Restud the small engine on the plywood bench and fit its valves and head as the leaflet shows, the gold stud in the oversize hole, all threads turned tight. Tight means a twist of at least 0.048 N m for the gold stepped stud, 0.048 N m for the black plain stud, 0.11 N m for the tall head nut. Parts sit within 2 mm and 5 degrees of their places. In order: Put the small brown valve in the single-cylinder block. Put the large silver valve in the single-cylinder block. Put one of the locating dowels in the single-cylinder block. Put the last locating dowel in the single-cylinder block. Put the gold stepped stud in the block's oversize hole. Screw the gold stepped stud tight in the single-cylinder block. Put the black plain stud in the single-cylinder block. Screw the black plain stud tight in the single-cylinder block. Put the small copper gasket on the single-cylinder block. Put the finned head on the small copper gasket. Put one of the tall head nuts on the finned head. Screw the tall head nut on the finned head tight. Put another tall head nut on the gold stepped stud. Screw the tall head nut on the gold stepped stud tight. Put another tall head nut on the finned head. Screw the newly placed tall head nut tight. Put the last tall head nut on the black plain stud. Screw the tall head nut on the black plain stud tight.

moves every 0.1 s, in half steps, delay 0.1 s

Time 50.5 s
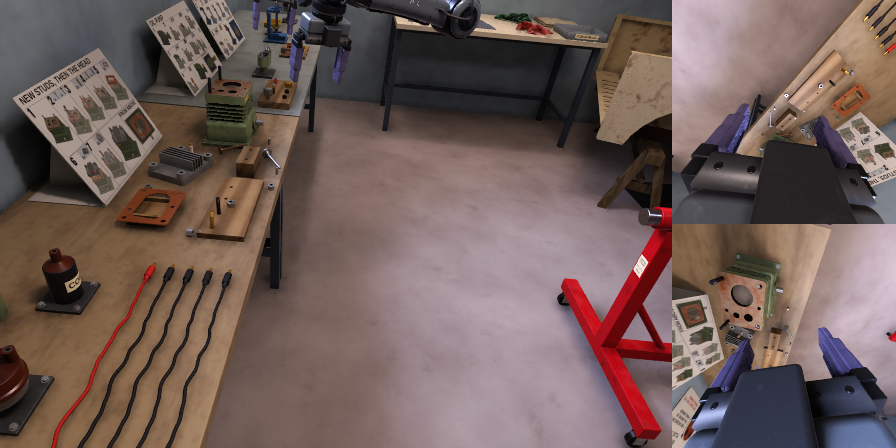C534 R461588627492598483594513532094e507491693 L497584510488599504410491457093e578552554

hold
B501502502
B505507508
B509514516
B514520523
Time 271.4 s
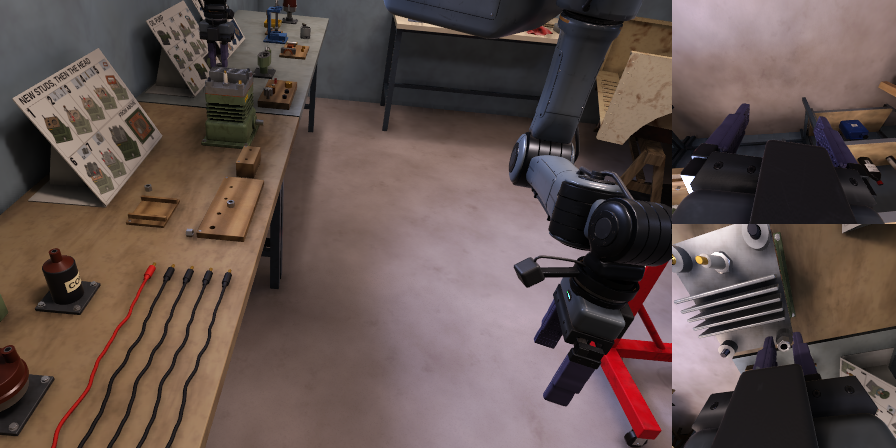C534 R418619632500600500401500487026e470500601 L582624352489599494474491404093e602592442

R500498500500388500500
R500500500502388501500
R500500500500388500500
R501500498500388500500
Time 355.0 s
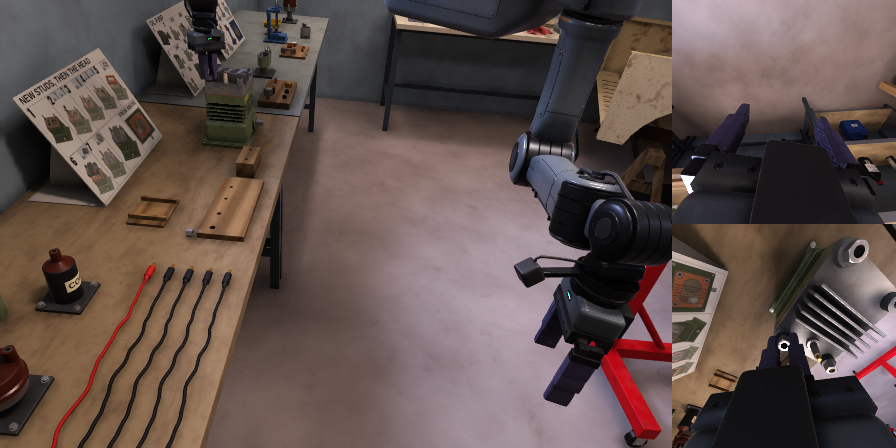C534 R417619601501600500586499551016e483521607 L583624352489599494474491404093e602591442

hold
hold
R498500501500500500500
R499500502
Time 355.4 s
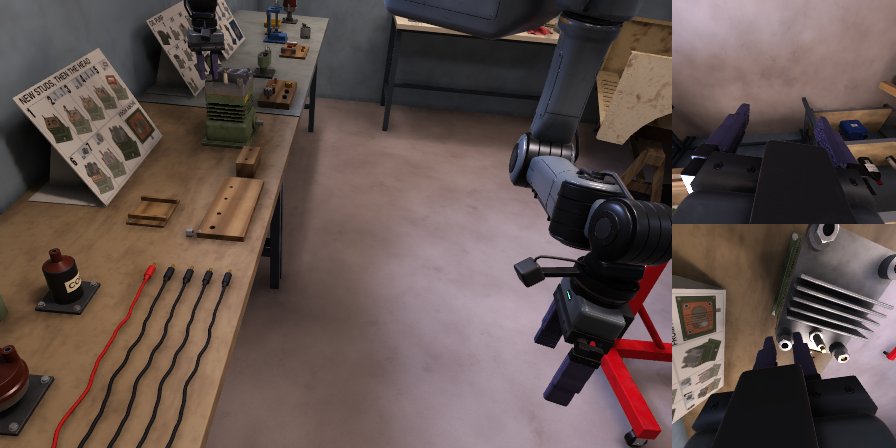C534 R417619601501600500591499542026e484522607 L583624352489599493474491404093e602592442

R500500500500492500500
R500500500500452500500
R500500500500408500500e496480501
R500498500500390500500
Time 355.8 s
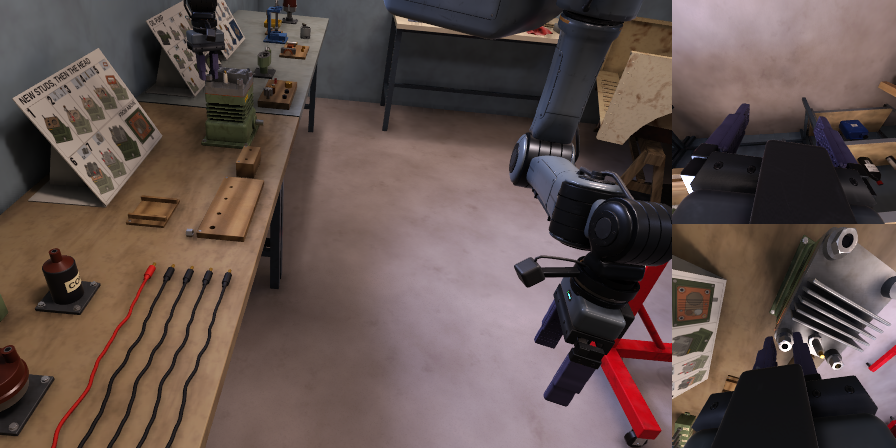C534 R417619601501600500570500572026e483520607 L583624352489599494474491404093e602592442

R500500500500388500500
R500500500500388500500e490474499
R500500500500388500500
R500500500499388502500
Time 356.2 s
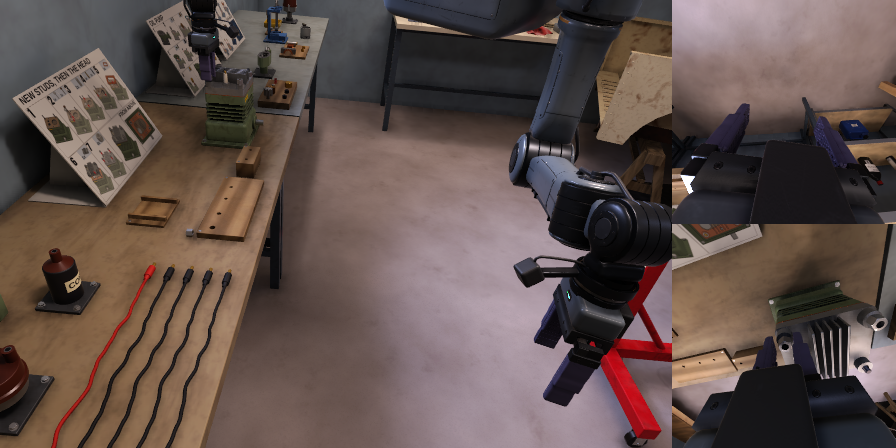C534 R417619601501600500490500599026e480513607 L583624352489599494474491404093e602592442

R500500500499388502500
R500500500500388500500e489474495
R500498500500388500500
R500500500500388500500e488476497
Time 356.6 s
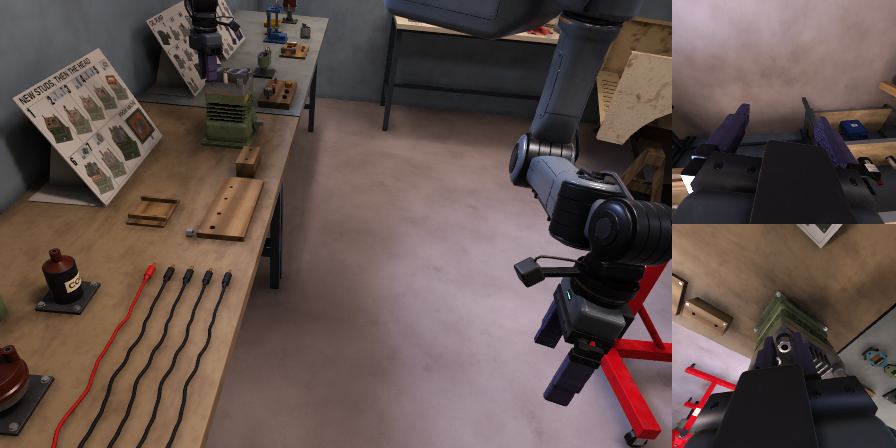C534 R417618601500600500417500556026e478507606 L583624352489599493474491404093e602592442

R500500500500388500500
R498500499500388500500e489480495
R500500500500388500500
R500500500500386500500
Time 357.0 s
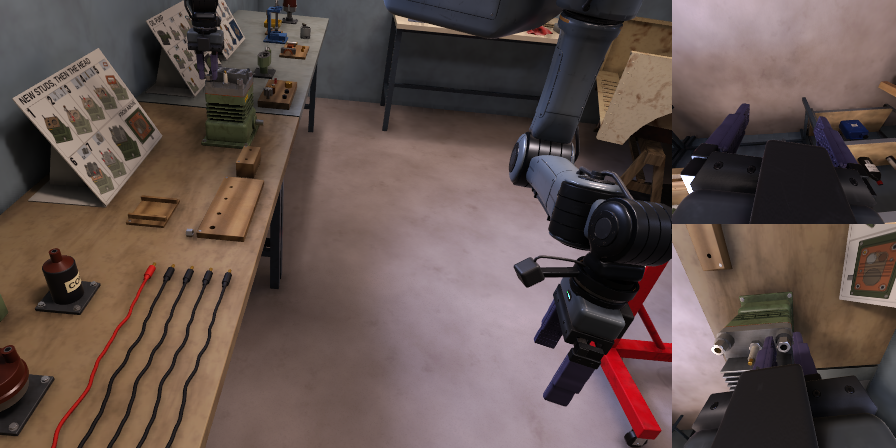C534 R417618601500600500404500473026e475502604 L583624352489599494474491404093e602592442

R500500500500386500500e489480493
R500500500499388502500
R500500500500390500500
R500500500500388500500
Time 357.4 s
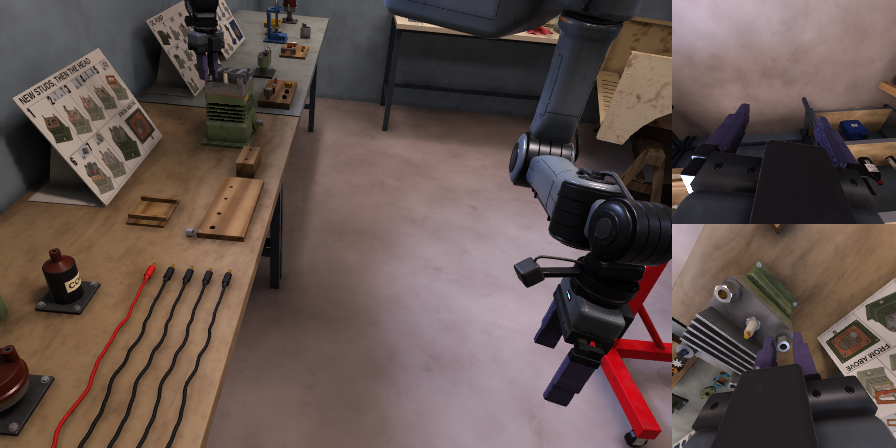C534 R417618601500600500459500409026e472497602 L583624352489599494474491404093e602592442

R500500500500388500500e493486494
R502500501500388500500
R500500500500388500500
R500500500500388500500
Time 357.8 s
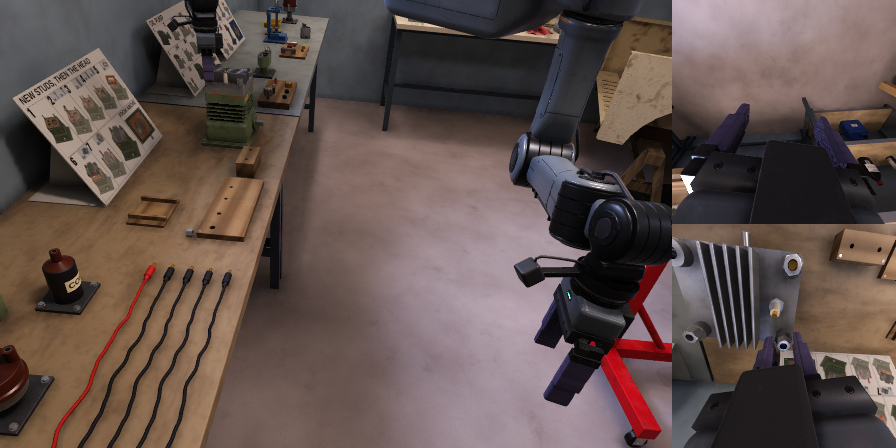C534 R417619601500600500544500410026e469494600 L583624352489599494474491404093e602592442

R500500500500396500474e490488491
R500500500500436500500
hold
R500500500500498500500
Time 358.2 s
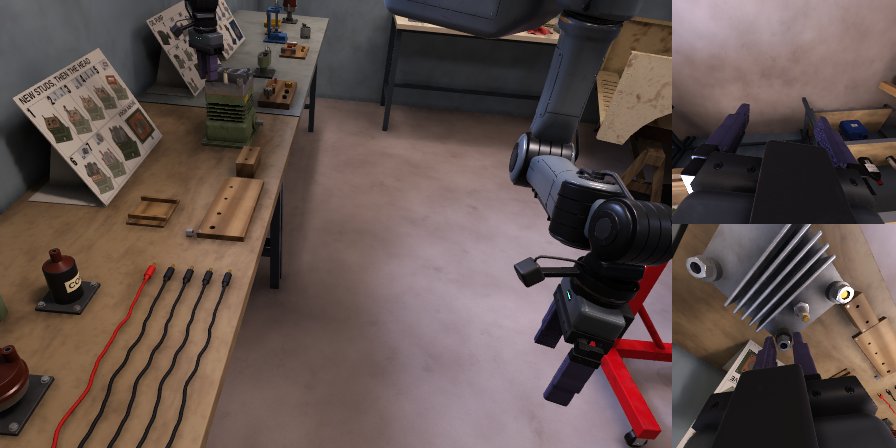C534 R417619601500600500582500442026e467492599 L583624352489599493474491404093e602592442

hold
hold
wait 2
R500500500500548500500
R500500500500596500500
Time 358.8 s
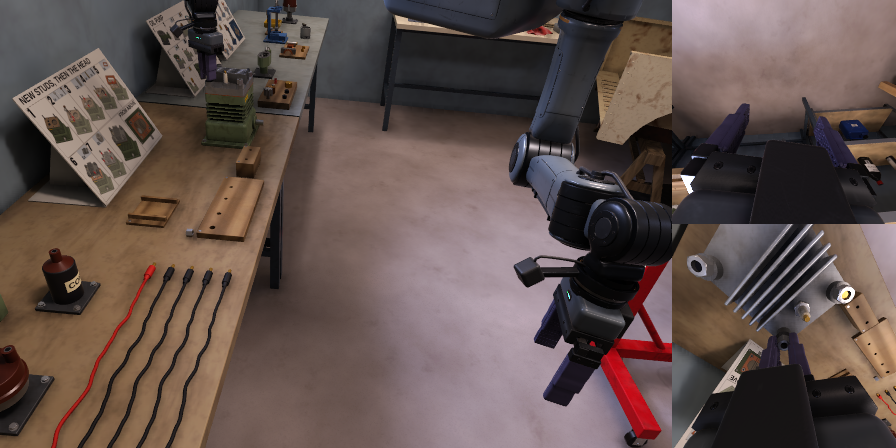C534 R417619601500600500578500438016e468493599 L582624352489599494474491404093e602592442

R502500501500610500500e515514512
R502500501500610500500
R502500501500610500500
R502500499500610500500e517518513
